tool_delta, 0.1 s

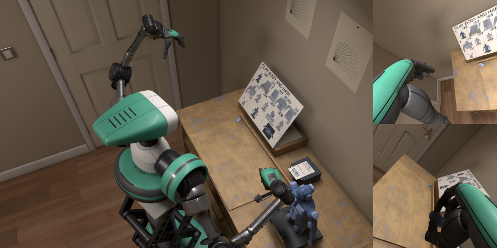R 234 1366 856, -4 93 36, -25 -36 90, 7, tips 18 31 107, 18 62 108, 7 45 63, -10 43 56, -22 42 51. L -147 1004 1391, 0 100 0, -74 0 -68, 96, tips 15 12 123, 21 -106 124, 4 -106 125, -13 -107 122, -28 -104 102. Base. Camera 1633, -6 74 67, 100 9 0

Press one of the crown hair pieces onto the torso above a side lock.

R488473445492502498493t500505498i501494496m500500500r500500500l501500501 L500500500 B500500500
